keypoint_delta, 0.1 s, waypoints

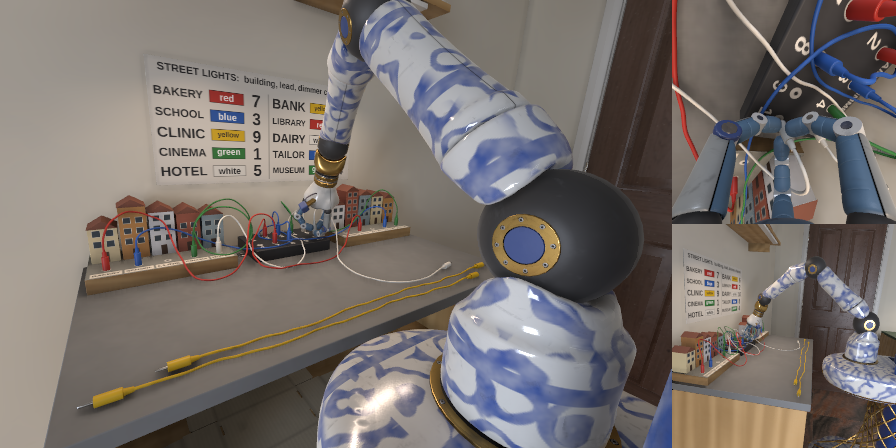R -49 230 824, -17 93 33, -54 -37 76, 8, tips 0 -12 141, 11 4 132, -12 4 132. Base. Camera 279, 1 25 97, 100 -4 0

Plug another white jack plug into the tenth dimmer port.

R500507500496497506505503493t500504498i484494487m515495488 B500499500
